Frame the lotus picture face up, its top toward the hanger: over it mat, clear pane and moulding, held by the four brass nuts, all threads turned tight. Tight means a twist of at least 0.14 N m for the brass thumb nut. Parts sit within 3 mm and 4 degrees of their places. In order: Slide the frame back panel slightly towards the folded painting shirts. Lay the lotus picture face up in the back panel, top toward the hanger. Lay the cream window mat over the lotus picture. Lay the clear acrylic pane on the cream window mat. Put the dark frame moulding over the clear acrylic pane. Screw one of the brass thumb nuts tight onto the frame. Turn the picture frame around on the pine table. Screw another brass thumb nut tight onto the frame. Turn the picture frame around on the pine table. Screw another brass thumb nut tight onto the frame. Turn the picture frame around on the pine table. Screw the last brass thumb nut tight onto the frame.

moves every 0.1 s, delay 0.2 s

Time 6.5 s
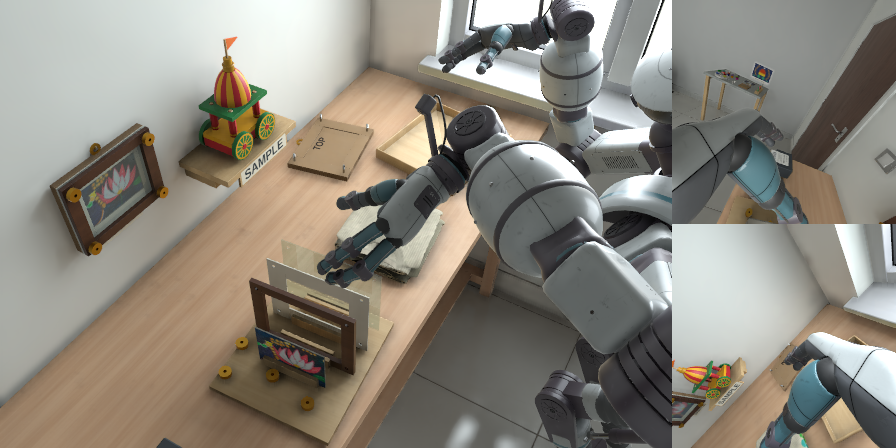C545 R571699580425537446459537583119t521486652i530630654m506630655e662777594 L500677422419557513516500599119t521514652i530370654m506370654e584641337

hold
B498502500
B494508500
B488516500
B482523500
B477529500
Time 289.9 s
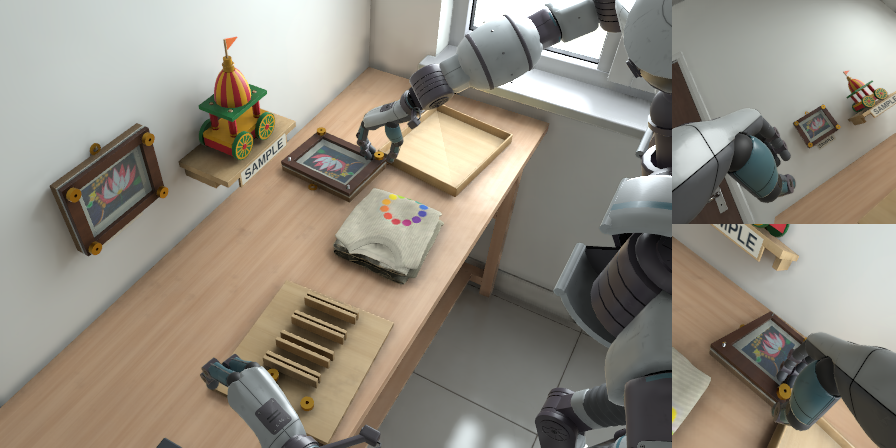C545 R526766584501600501408501539036t521530653i534586655m509586655e652661584 L459718381445564553547576456024t521465653i530420655m506420655e567664258

R500499501499482500500
R500499502499482500500
R500500501499481500500e498504500
R499500502500480500500
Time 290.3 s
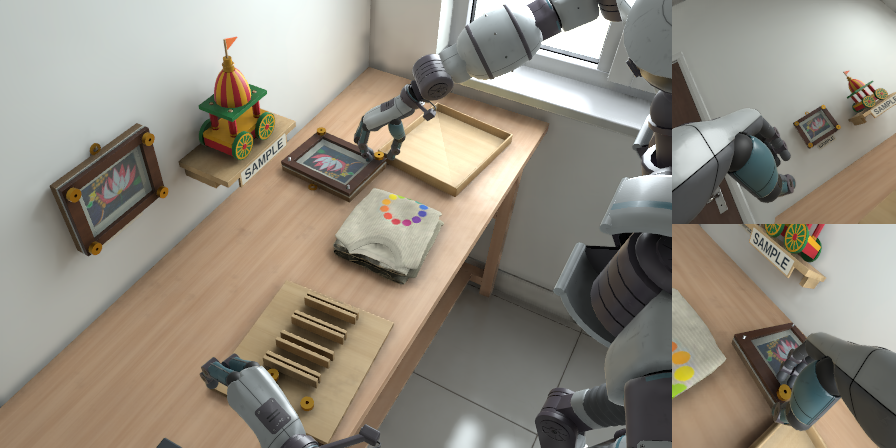C545 R526766584500600501400500509036t521530653i534586655m509586655e650654584 L459718381444564553547577456024t521465653i530420655m506420655e567663258

R500501500500479500500e504524499
R499499500499479500500e504528498
R501500500499479500500e502528497
R499499501500478500500e496525497
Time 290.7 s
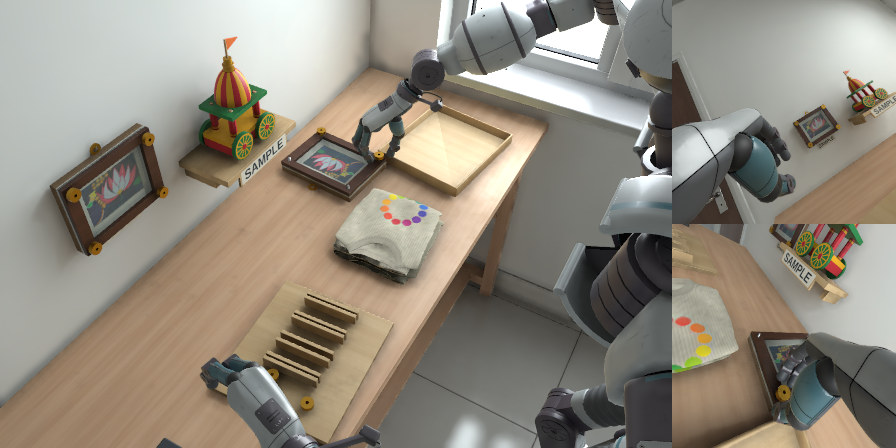C545 R526766584500600501402500481036t521530653i534586655m509586655e650659584 L459718381445564553547576456024t521465653i530420655m506420655e567664258

R499500500500471500500e489532495
R499501500500462500500e478536494
R499500501500455500500
R500502501500450499500
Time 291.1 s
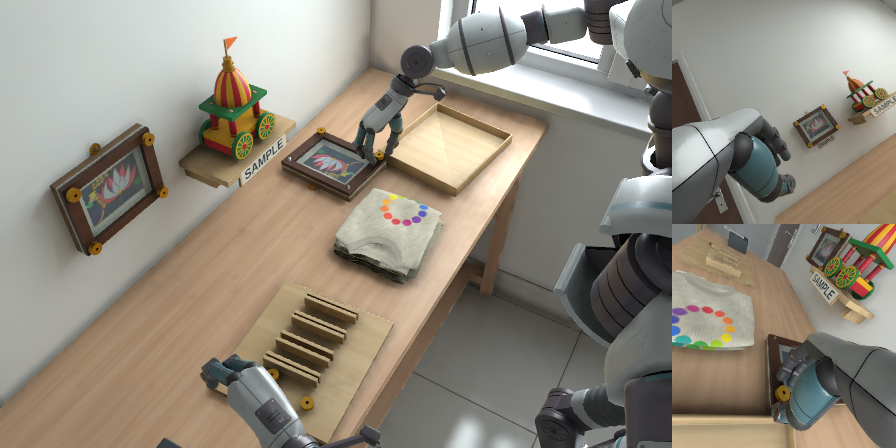C545 R526766584500600500415500448036t521530653i534586655m509586655e649671582 L459718381445564553547576456024t521465653i530420655m506420655e567664258

R498499501500451499500
R498500500500459499500e450503491
R499500500501472498500
R500499501501486498500
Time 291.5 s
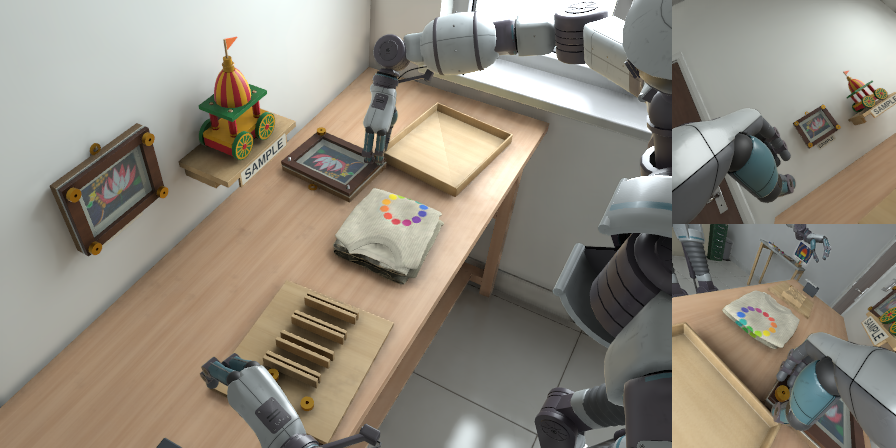C545 R526766585499600500467499406036t521530653i534586655m509586655e632680579 L459718381445564553547576456024t521465653i530420655m506420655e568664258

hold
R500499501
hold
hold
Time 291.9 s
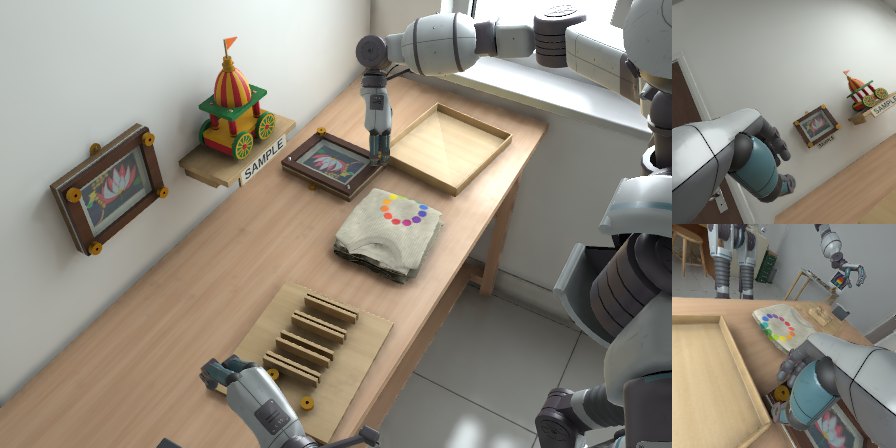C545 R526766584500600499492499400036t521530653i534586655m509586655e622680577 L459718381445564553547576456024t521465653i530420655m506420655e567663258

hold
R500501500
hold
R500501500
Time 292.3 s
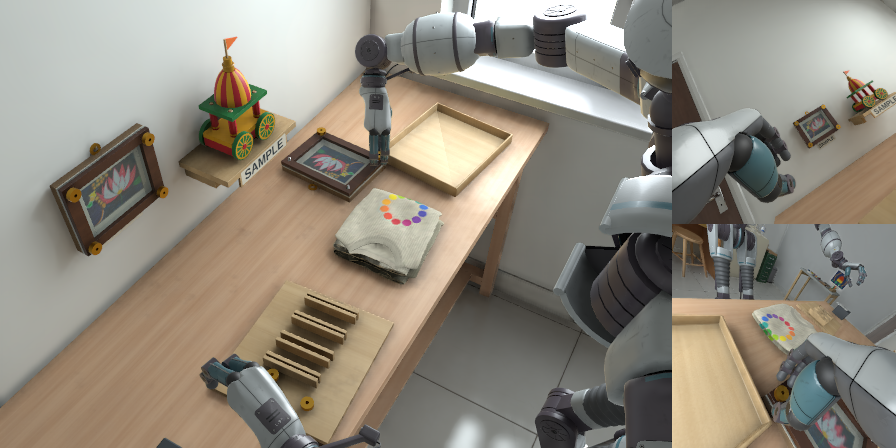C545 R526766584500600500492500400036t521530653i534586655m509586655e622680577 L459718381445564553547576456024t521465653i530420655m506420655e567663258

hold
hold
Rt501503500i500495500m500497500
R500500501t501506500i500492500m500493500
R500500501500501500500t500509500m500490500
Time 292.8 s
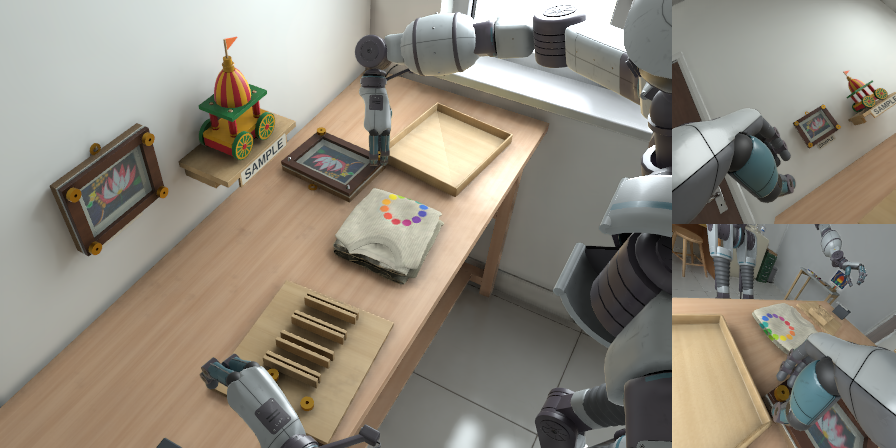C545 R526766584500600500492500400035t521530653i534585655m509586655e622680577 L459718381445564553547576456024t521465653i530420655m506420655e567663258

Rt500509500i500493499m500495500
R501500500500502500500t500503500i500495500m500495500
R501500500500503500500t500500499i499498499m500499499
R500500500500509500500t501507497i499495498m500496498
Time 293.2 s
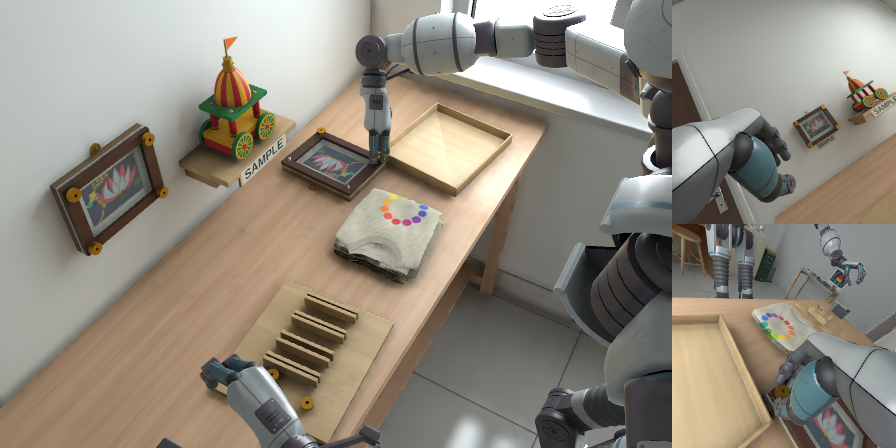C545 R526766585500600500491500400019t521538653i534578655m509578655e622680577 L459718381445564553547576456024t521465653i530420655m506420655e567663258

R500501500500518500500t502516495i498492497m500493497
R501500500500533500500t502520494i499491497m499492496e538496508
R501500500500546501500m499492497
R502500500500549501500i498490497e554489508
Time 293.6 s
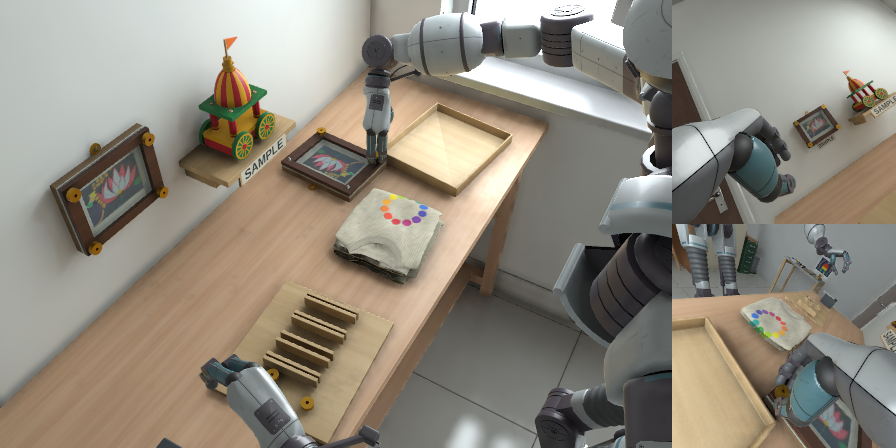C545 R525766585501600500464501407016t521539652i534576654m509575653e631680579 L459718381445564553547576456024t521465653i530420655m506420655e567664258

R502499499500546501500e546482506
R500499498500540501500e534477505
R500500499500533502500e523476504
R500500499501527501500e512472504
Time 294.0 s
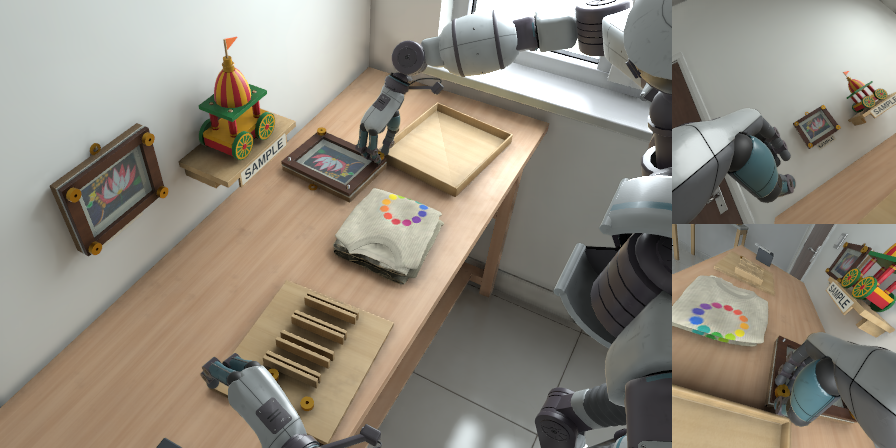C545 R526766585502600500418501443016t521539652i533576654m508575653e646675581 L459718381444564553547577456024t521465653i530420655m506420655e568664258

R500500500501525501500e507473503
R500500500500524501500
R501500500500522501500e503483502
R501500499500521500500
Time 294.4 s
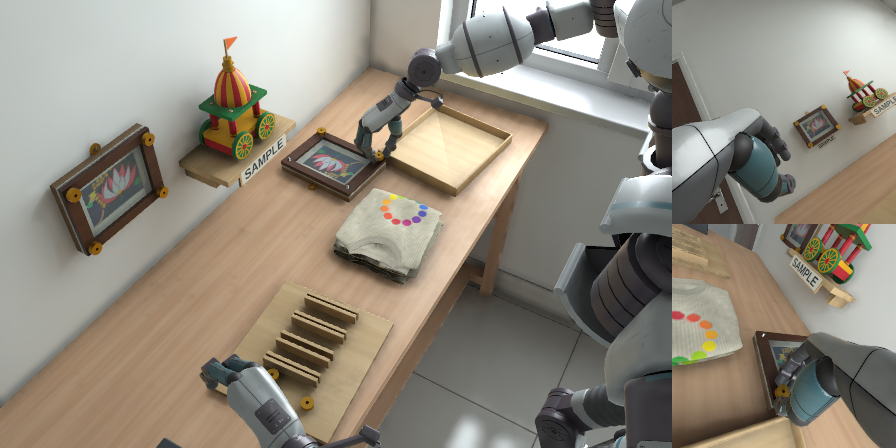C545 R526766585500600500402500480016t521539652i533576654m508574653e652664583 L459718381445564553547577456024t521465653i530420655m506420655e567663258

R500500499500521500500e500491501
R500500500500521500500
R500500500500521500500
R500500500500524500500
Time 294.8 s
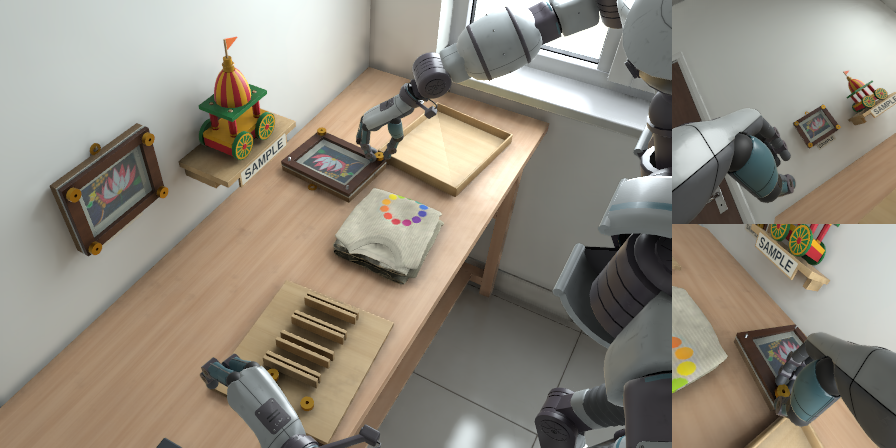C545 R526766584500600500401500511016t521539652i533576654m508574653e653659584 L459718381445564553547577456024t521465653i530420655m506420655e567664258

R499500500501529500500
R499500500501532500500e493511499
R499500500501535500500
R499500500501543499500
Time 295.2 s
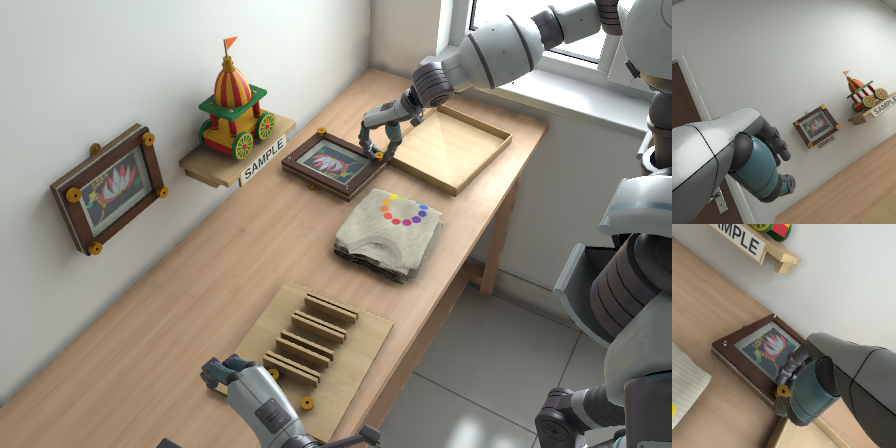C545 R526766584500600500412500547016t521539652i533576654m508574653e654663583 L459718381445564553547576456024t521465653i530420655m506420655e567664258

R499500500500550499500e465515498
R499500500500553499500
R498499500501555499500e450514494
R498499499501555498500
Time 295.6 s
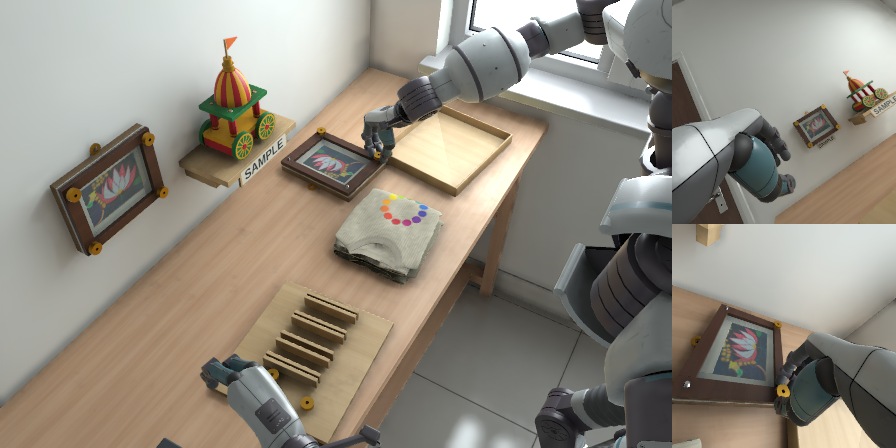C545 R526766584499600499457501590016t521539652i533576654m508574653e646668583 L459718381445564553547576456024t521465653i530420655m506420655e567664258

R498499499501555498500e446517488
R499500499500555498500
R499499499500555498500e454519484
R500499499499555498500
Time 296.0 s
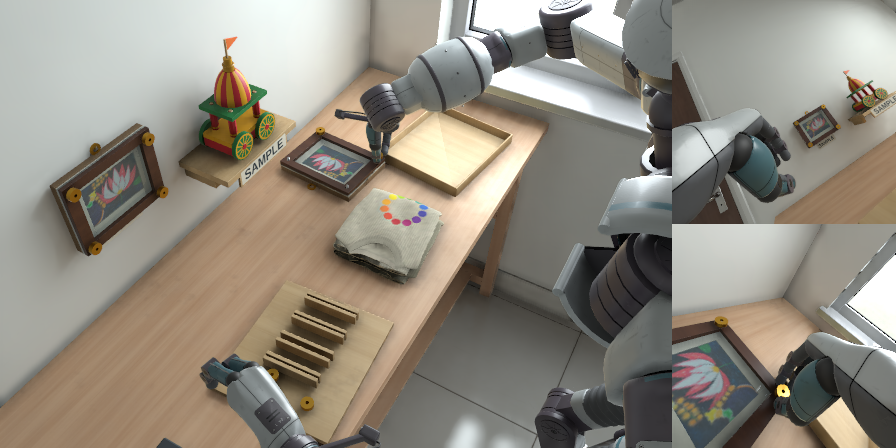C545 R525766584498600500535501594016t521539652i533576654m508574653e626675579 L459718381445565553547576456024t521465653i530420655m506420655e567664258

R500499499499552498500e465518484
R500500498499544498500
R500499498499532499500e481504492
R500499499499517499500
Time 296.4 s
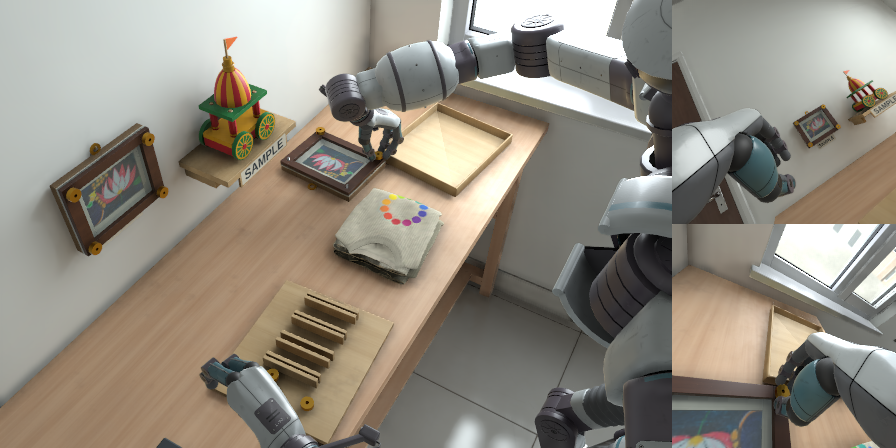C545 R525766585499600501590501543016t521539652i533576654m508574653e611683573 L459718381445565553547576456024t521465653i530420655m506420655e567664258

hold
Rt502517495
Rt501511497i499493498m500496498
hold
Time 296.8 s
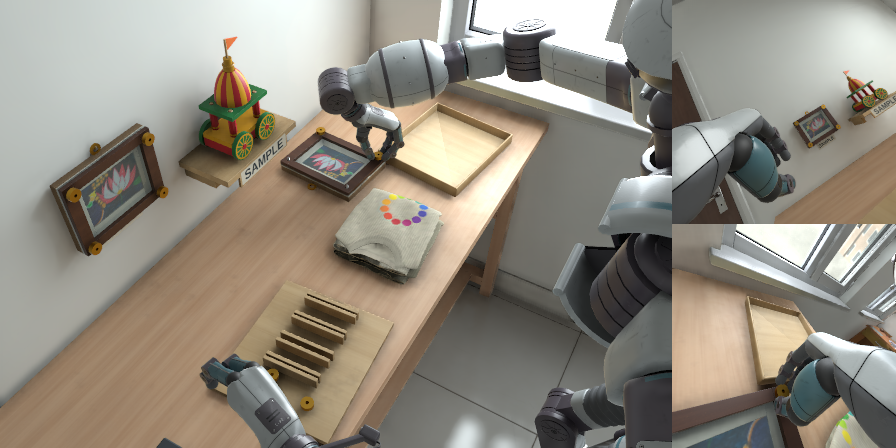C545 R525767584500600500597500523016t521539652i533576654m508574653e605685570 L459718381445564553547576456024t521465653i530420655m506420655e567664258

hold
R500498499
hold
R501498500
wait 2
Rt501510497e499496501
Rt500505499i500497499m500498499
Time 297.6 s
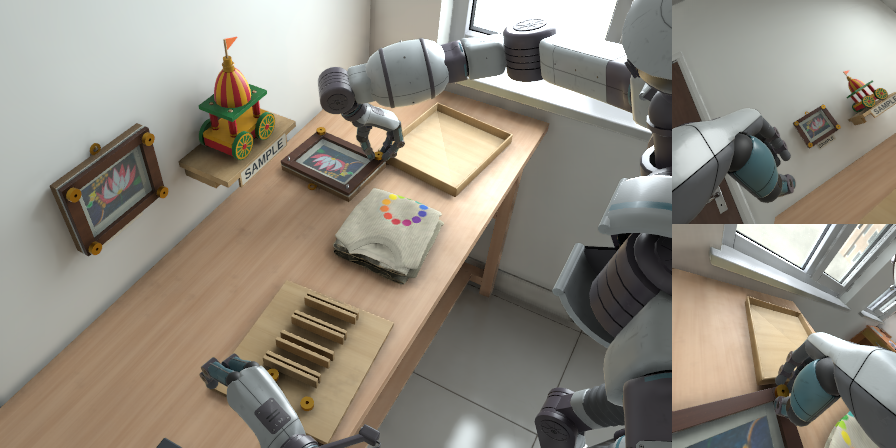C545 R525766584500600500597500523016t521539652i534576654m508575653e606685570 L459718381445564553547576456024t521465653i530420655m506420655e567664258

R500498500t500499500i500501500m500501500e498491502
R500499499500499500500e498490502
R500498500500498500500m500501500
R500500500500495500500t500499500i500501500m500501500
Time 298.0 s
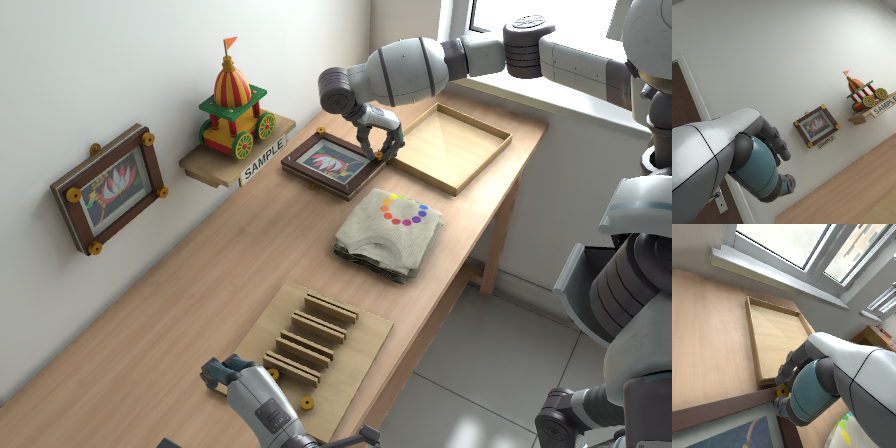C545 R525766584500600500597500523019t521538653i534578655m508576654e605683571 L459718381445564553547576456024t521465653i530420655m506420655e567664258

R500501500500490500500t500498500i500502500m500502500
R500500500500482500500t500494500i500507500m500507500
R501500500500467500500t501493501i500508500m500508501e515487509
R501499499500453500500i500506500m500507501
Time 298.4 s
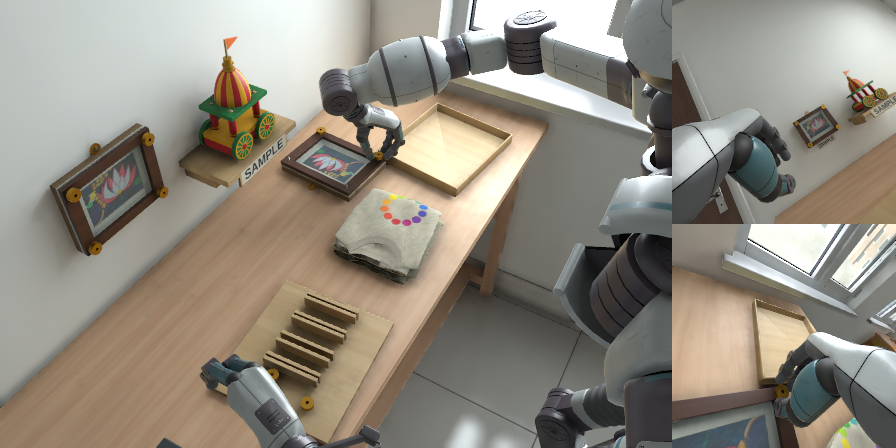C545 R525766584500600500594500534022t521536652i534580655m508578654e606681571 L459718381445564553547576456024t521465653i530420655m506420655e567664258

R501499499500447500500i500502500e532480515
R501500499500446500500
R501500499500445501500m501501500
R501500499499445501500
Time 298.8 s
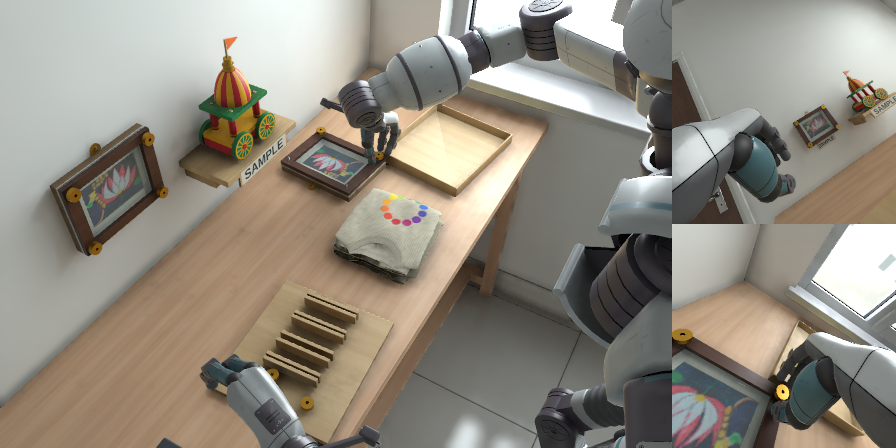C545 R525766584501600500553500585035t521530653i534586655m508585655e614674576 L459718381445564553547577456024t521465653i530420655m506420655e567664258

R502500499499445501500
R501500500499446501500e552486508
R501500500499446502500
R501499500499446502500e544484503
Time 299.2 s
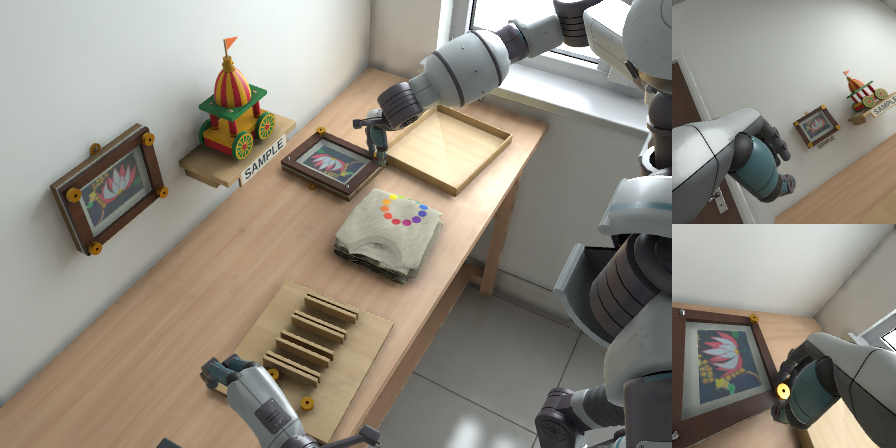C545 R526766584502600500475500597036t521530653i534586655m509586655e633669582 L459718381445564553547577456024t521465653i530420655m506420655e567664258

R502500500499453502500
R500499501499460502500
R501502501498465501500
R499499502498471501500e503486501
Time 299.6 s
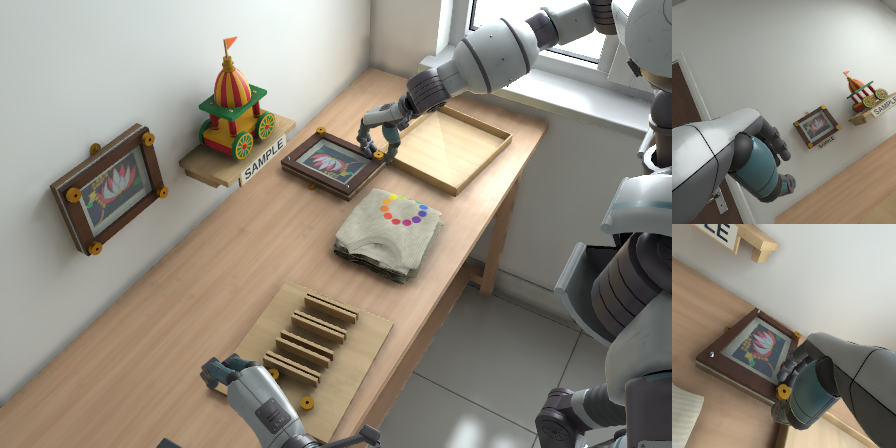C545 R526766584501600501417500556036t521530653i534586655m509586655e650663583 L459718381444564553547577456024t521465653i530420655m506420655e567663258

R499498502499477501500
R499499501499480501500
R500500501499481500500
R500499501499482500500
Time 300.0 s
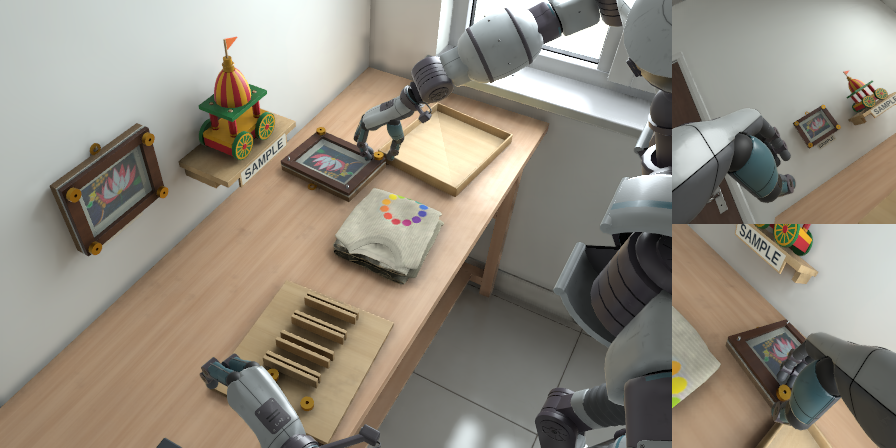C545 R526766584500600501402500519036t521530653i534586655m509586655e652658584 L459718381445564553547577456024t521465653i530420655m506420655e567663258

R499500501499482500500
R499500501500480500500e499514500
R499500500500479500500e503523499
R501500500499479500500e503528498
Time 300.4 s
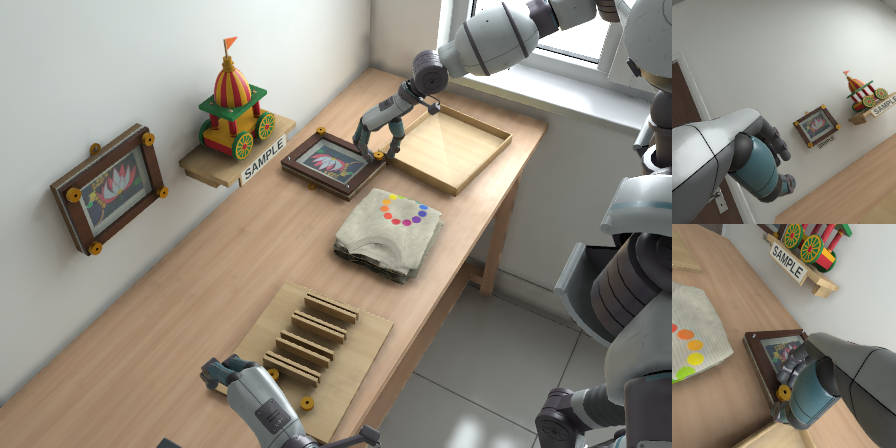C545 R526766584500600500400500492036t521530653i534586655m509586655e650655584 L459718381445564553547576456024t521465653i530420655m506420655e567663258

R500498501499479501500e500526497
R500501500500477500500e495527496
R499501500500470500500e487533495
R499500501500461500500e475534494
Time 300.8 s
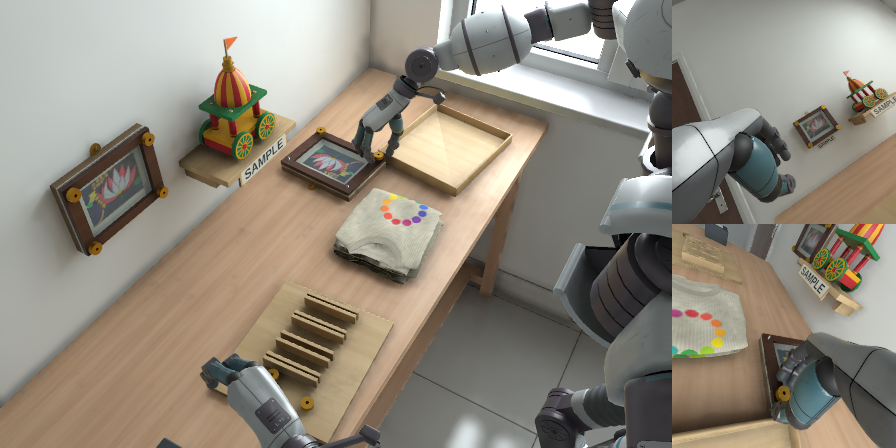C545 R526766584500600500408500462036t521530653i534586655m509586655e651666583 L459718381445564553547577456024t521465653i530420655m506420655e567664258

R500501501500455500500
R498500501500450499500
R498500500500451499500
R498500500501459499500e451502492
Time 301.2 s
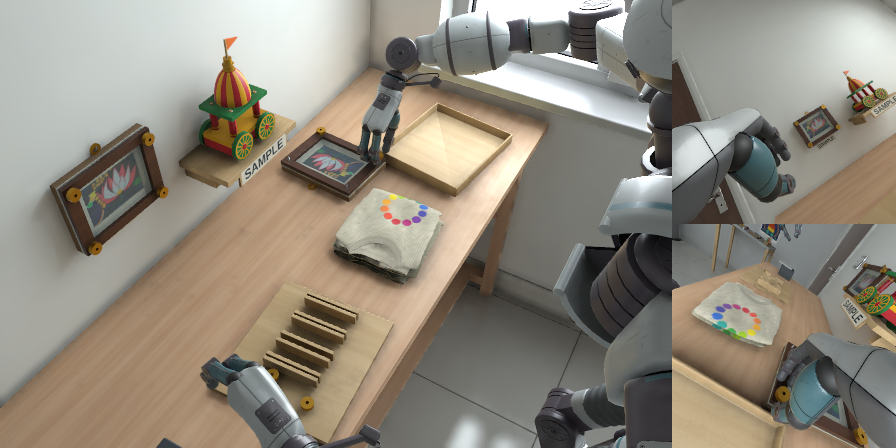C545 R526766585499600500452499412036t521530653i534586655m509586655e637680580 L459718381445564553547576456024t521465653i530420655m506420655e567664258

R499499501501473498500
R500499501501488498500
hold
hold
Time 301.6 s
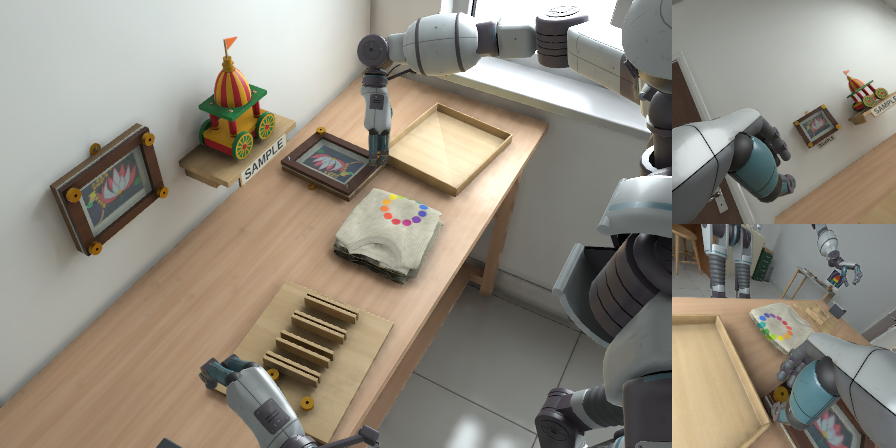C545 R525766584499600499491499400036t521530653i534586655m509586655e624680577 L459718381445564553547576456024t521465653i530420655m506420655e567664258

hold
hold
hold
R499501500
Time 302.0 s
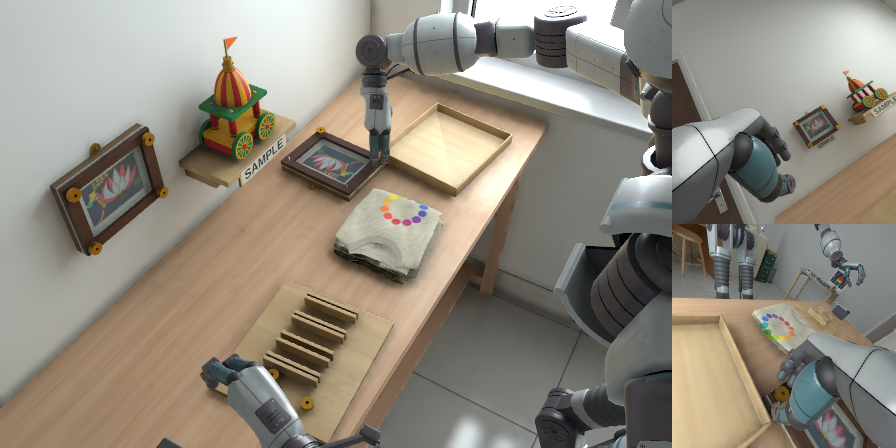C545 R526766584500600500492500400036t521530653i534586655m509586655e623680577 L459718381445564553547577456024t521465653i530420655m506420655e567664258

hold
R500501500
hold
hold
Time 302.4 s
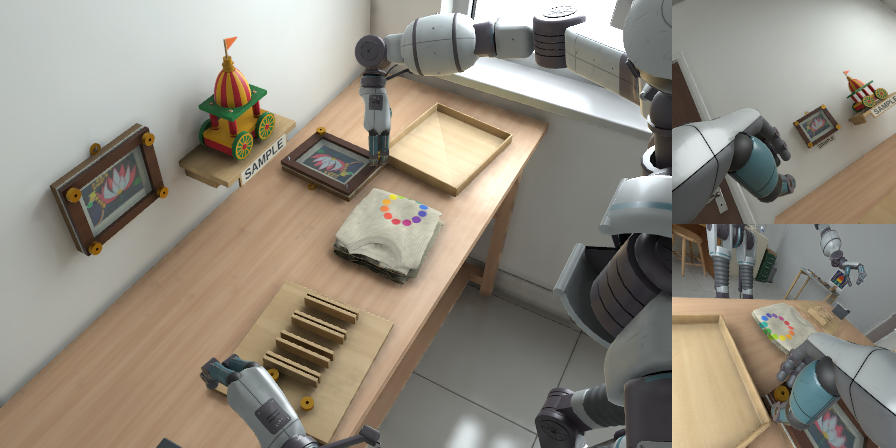C545 R525766584500600500492500400036t521530653i534586655m509586655e622681577 L459718381445564553547576456024t521465653i530420655m506420655e567664258

Rt500504500i500496500m500496500
R501501501t500508500i500493500m500493500
Rt500511500i500490500m500490500
R502500501500501500500t500505500i500494500m500494500
R501500500500502500500t500501500i500495500m500495500
R501500500500503500500t500504498i499499499m499498498
